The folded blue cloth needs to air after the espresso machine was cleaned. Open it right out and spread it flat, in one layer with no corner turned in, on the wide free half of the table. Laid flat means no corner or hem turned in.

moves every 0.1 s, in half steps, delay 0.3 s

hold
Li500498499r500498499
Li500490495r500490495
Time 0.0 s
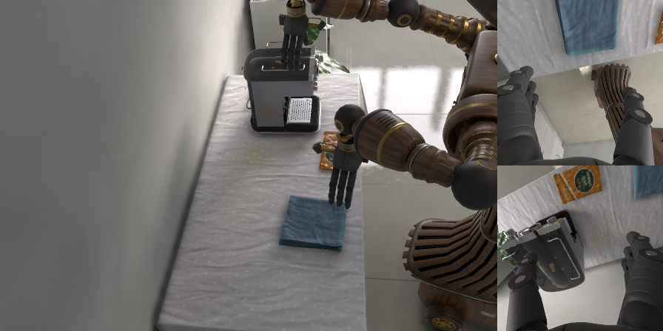C545 R513720592500600500459500409126t500425645i523574647m500574647r477574647e594691590 L538754476500600500542500591126t500576645i523426647m500426647r477426647e591688409

Li500486493r500486493
Li500480489r500480489
Li500485491r500485491
Li500487491r500487491
Li500491493r500491493
hold
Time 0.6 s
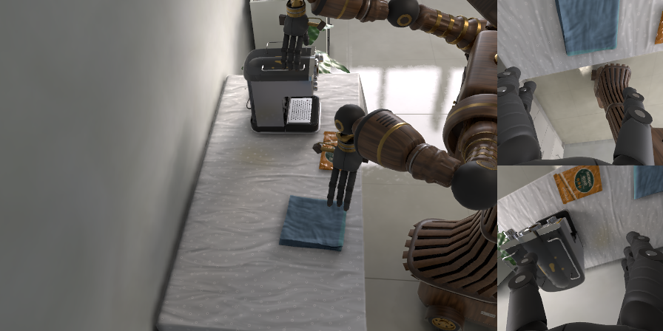C545 R513720592500600500459500409126t500425645i523574647m500574647r477574647e594691590 L538754476500600500542500591126t500576645i523406636m500426647r477406636e591688409

hold
R500494500e502498500 L500494500
R500484500e500484500 L500484500e500484500
R502470500e500468500 L502470500e500472500
R502456500e496470501 L502456500e502458502
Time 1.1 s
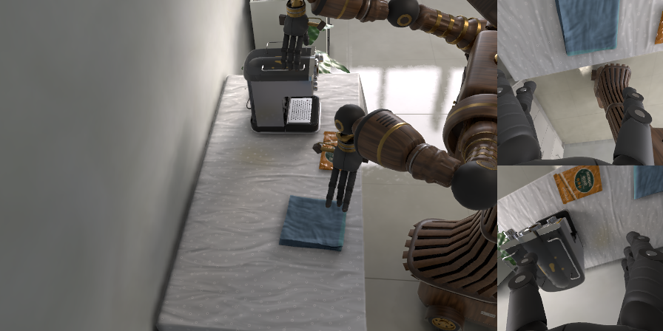C545 R513719592500600500459500409126t500425645i523574647m500574647r477574647e594690590 L538754476500600500542500591126t500576645i523398630m500426647r477398630e591687410

R502444500e498464502 L502446500e505444505
R500446500e500454500 L500444500e505444505
R500450500e502454500 L500450500e502452502
R498456500e500456500 L500456500e500456500
R498458500e500458500 L500458500e498460500
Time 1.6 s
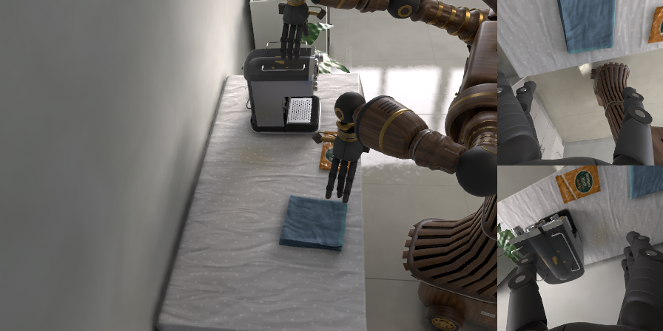C545 R514707592499600500459500409126t500425645i523574647m500574647r477574647e594680591 L538742476500600500541500591126t500576645i523398630m500426647r477398630e592675410

R500456500e500456500 L502456500e500458500
R500454500e500456500 L502456500e500458500
R500460500e500458500 L502462500e496464497
R500476500e502460498 L500476500e495480495
hold
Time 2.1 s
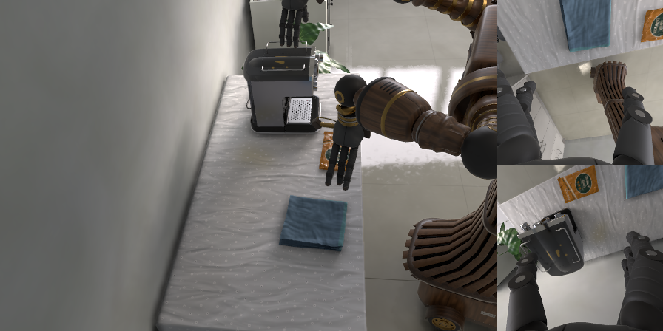C545 R513695592499600500459500409126t500425645i523574647m500574647r477574647e594668591 L538730476500600500542500591126t500576645i523398630m500426647r477398630e592663410

hold
hold
hold
hold
L499506524514490498500t500494500m500506500
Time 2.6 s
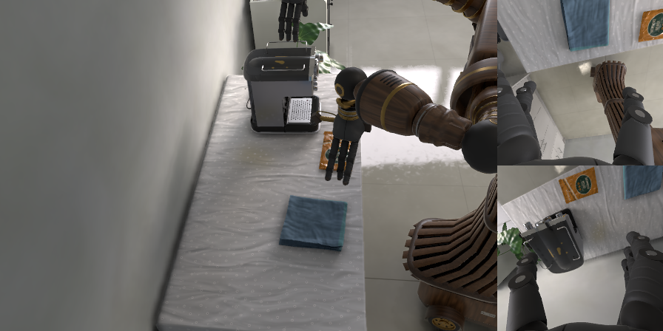C545 R513693592500600500459500409126t500425645i523574647m500574647r477574647e594663590 L538727476500600500542500591126t500576645i523398630m500426647r477398630e591661409

L495516552533480496500t500488500m500512500
L489518579550470491500t500489500m500512500
L485514599563460484500t500490499m500511499
L482500607567454479500t500493500m500511500
L482488605570454473500t500494500m500512500
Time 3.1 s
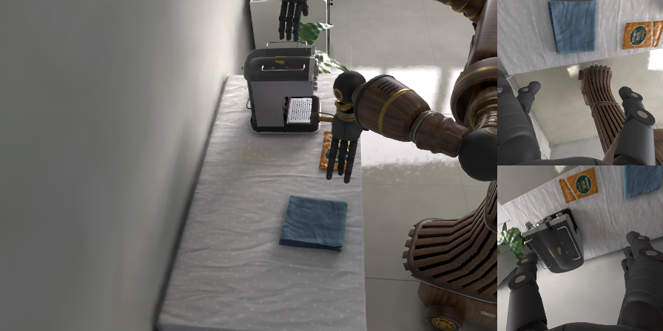C545 R513692592500600500459500409126t500425645i523574647m500574647r477574647e594663590 L537729487502598522528478593111t500566646i523398630m500437647r477398630e589668407

L479474596569454467500t500494500m500505500
L474466587566454462500t500493499m500505500
L468458574564456458500t500492499m500503500
L463452564563458454500t500501500m500505500
L459448551561460452500t500491501i500502502m500521499r500502502
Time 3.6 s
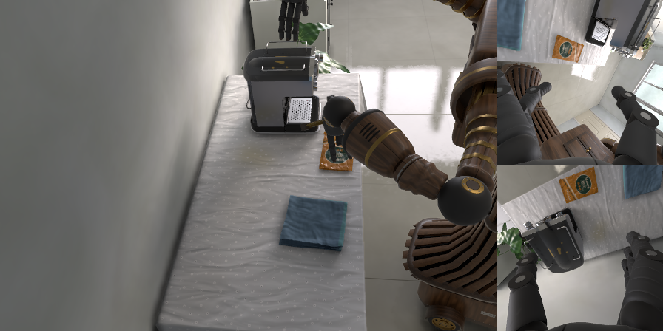C545 R513692592500600500459500409126t500425645i523574647m500574647r477574647e594663590 L532725515503565576478426564090t500556645i523398630m500449647r477398630e583697404

L456446541561464448500t500497500i500500499m500501500r500500499
L450450528562466446500m500496500
L445452517560468443500t500499499i500498498m500490500r500498498
L443458504558472441500i500498498r500498498
L442462496561474440500
